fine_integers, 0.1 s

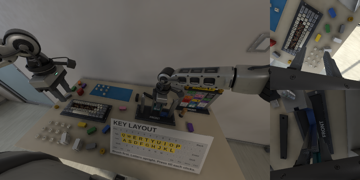R 459 -33 113, 0 0 -100, -100 -6 0, 21. L 300 380 260, 0 0 -100, -94 -35 0, 44. Base. Head 14 45. Camera 119 20 552, 68 18 -71, 25 -97 0
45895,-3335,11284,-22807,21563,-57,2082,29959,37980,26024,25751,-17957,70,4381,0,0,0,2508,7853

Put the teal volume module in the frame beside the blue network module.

45889,-3335,9984,-22793,21533,-113,0,29953,37986,26018,25750,-17959,68,4381,5,8,3,2504,7852
